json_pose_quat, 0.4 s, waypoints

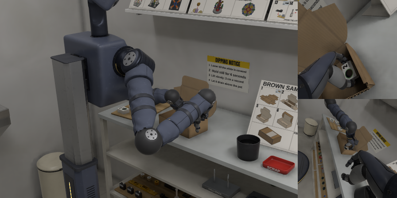R 291 -320 162, 9 11 -99, 57 81 14, 12, tips 16 28 125, 15 66 125, 7 44 74, -10 40 66, -21 39 60. L 475 -95 20, 0 0 -100, -100 -2 0, 53, tips 15 -11 125, 24 -79 126, 7 -79 125, -10 -42 56, -22 -42 51. Base. Camera -806 -1396 878, 58 73 -36, 77 -63 -4
{"right": {"position": [0.291, -0.320, 0.162], "rotation": [0.026, 0.300, 0.951, 0.065], "gripper": 0.012, "thumb": [0.016, 0.028, 0.125], "index": [0.015, 0.066, 0.125], "middle": [0.007, 0.044, 0.074], "ring": [-0.010, 0.040, 0.066], "little": [-0.021, 0.039, 0.060]}, "left": {"position": [0.475, -0.095, 0.020], "rotation": [0.001, 0.714, -0.700, 0.001], "gripper": 0.053, "thumb": [0.015, -0.011, 0.125], "index": [0.024, -0.079, 0.126], "middle": [0.007, -0.079, 0.125], "ring": [-0.010, -0.042, 0.056], "little": [-0.022, -0.042, 0.051]}, "base": [0.000, 0.000, 0.000]}

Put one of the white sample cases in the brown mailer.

{"right": {"gripper": 0.013, "thumb": [0.015, 0.028, 0.125]}, "left": {"rotation": [0.000, 0.714, -0.700, 0.000], "gripper": 0.050, "thumb": [0.015, -0.012, 0.125], "ring": [-0.011, -0.043, 0.056], "little": [-0.021, -0.042, 0.051]}}
